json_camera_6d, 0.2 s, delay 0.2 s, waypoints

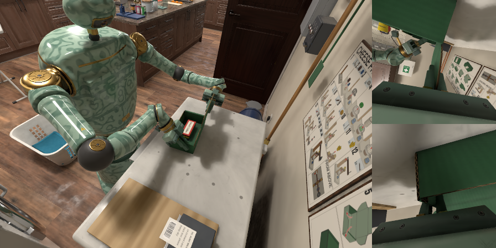R 3 103 781, 61 70 37, 33 -65 69, 9. L 112 -70 845, -35 73 -59, 93 35 -12, 2. Base. Camera 656, 7 -71 -70
{"right": {"position": [0.003, 0.103, 0.781], "rotation": [-0.724, 0.292, 0.624, 0.329, -0.649, 0.686], "gripper": 0.009}, "left": {"position": [0.112, -0.070, 0.845], "rotation": [-0.113, 0.589, 0.800, 0.929, 0.348, -0.125], "gripper": 0.002}, "base": [0.000, 0.000, 0.000]}

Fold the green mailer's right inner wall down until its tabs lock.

{"right": {"position": [0.003, 0.113, 0.791], "rotation": [-0.728, 0.288, 0.623, 0.334, -0.644, 0.688], "gripper": 0.009}, "left": {"position": [0.111, -0.069, 0.844], "rotation": [-0.122, 0.588, 0.800, 0.924, 0.361, -0.124], "gripper": 0.000}, "base": [0.000, 0.000, 0.000]}
